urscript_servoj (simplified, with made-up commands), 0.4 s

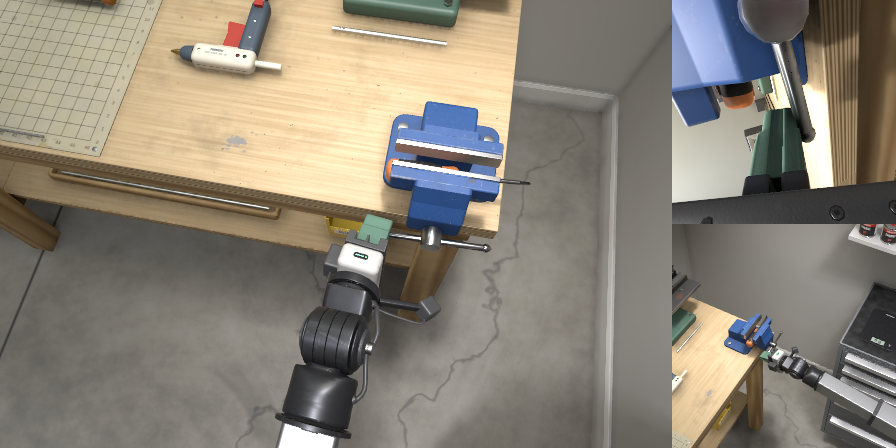R joints 48 95 211 224 -12 -21 -80, 693 -866 54, 58 -76 -27, -20 19 -96, 0. Camera 473 -677 790, 32 -18 -93, -55 -83 -3
servoj([0.8428, 1.6582, 0.211, 0.224, -0.2026, -0.3698, -1.4017])
rq_move(255)

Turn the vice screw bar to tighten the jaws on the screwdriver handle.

servoj([0.8429, 1.6497, 0.211, 0.223, -0.1969, -0.3656, -1.4057])
